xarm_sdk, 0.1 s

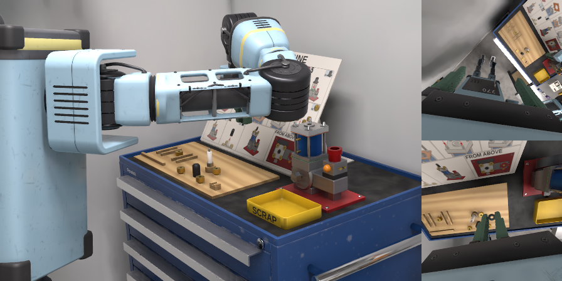R 420 -374 151, 0 1 -100, -49 -87 -1, 15. L 361 -10 478, 0 0 -100, 0 -100 0, 110. Base. Camera -997 -889 558, 88 37 -29, 37 -93 -6
right.set_servo_cartesian([419.7, -374.2, 150.5, -179.5, 0.3, -29.6])
right.set_gripper_position(116)
left.set_servo_cartesian([360.6, -10.4, 478.0, -179.9, -0.2, 0.0])
left.set_gripper_position(850)
base.move(0.0, 0.0, 0.0)

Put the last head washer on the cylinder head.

right.set_servo_cartesian([412.0, -421.7, 167.5, -179.9, 0.1, -29.1])
right.set_gripper_position(46)
left.set_servo_cartesian([360.8, -10.5, 477.9, -179.9, -0.2, 0.0])
